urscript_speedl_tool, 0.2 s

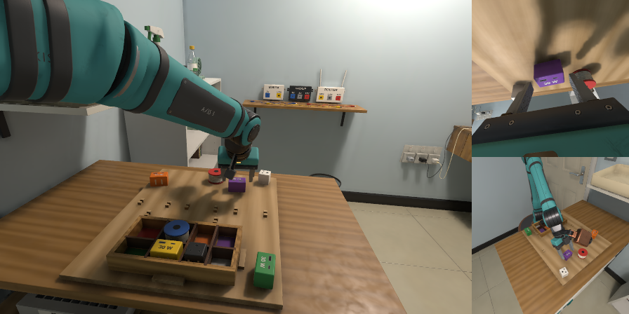R 15 345 687, 1 87 49, -100 0 2, 72. Camera 402, 1 37 93, 100 -3 0

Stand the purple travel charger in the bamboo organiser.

speedl(in_tool([0.000, 0.001, 0.008, 0.00, 0.00, 0.00]), a=5)
rq_move(89)
